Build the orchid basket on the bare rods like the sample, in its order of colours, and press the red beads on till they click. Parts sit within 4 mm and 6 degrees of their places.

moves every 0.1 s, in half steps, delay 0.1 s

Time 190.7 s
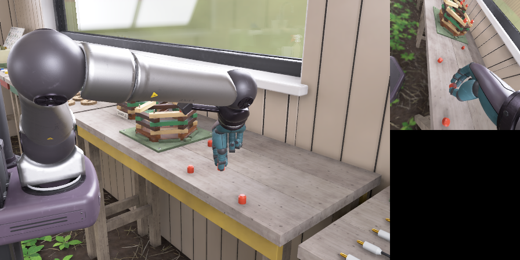C519 R519591452500600500495500600009t516538624i522564625m503561625r490540566l478539560e455522373

R435474607
R433474607
R433474607502500500500
R433474607
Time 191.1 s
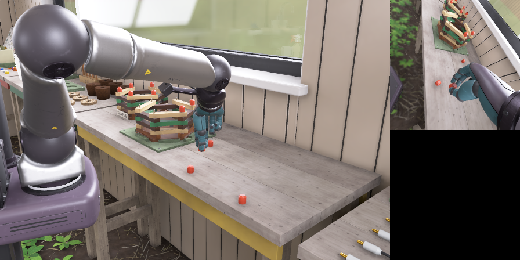C519 R508587471500600501495499600009t516538624i522564625m503561625r490540566l478539560e455514379

R435474605
R433474605
R435472605504500500500
R433474605
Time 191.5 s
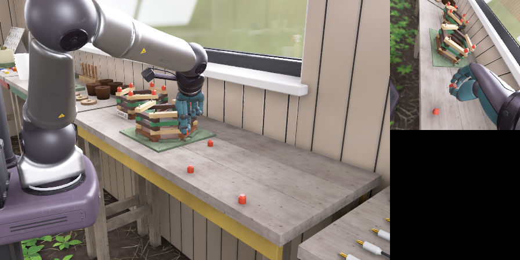C519 R496582490500600501495499600009t515538624i522564625m503561625r490540566l478539560e456506389

R435472605
R435474605502500502500
R435474605
R437474600
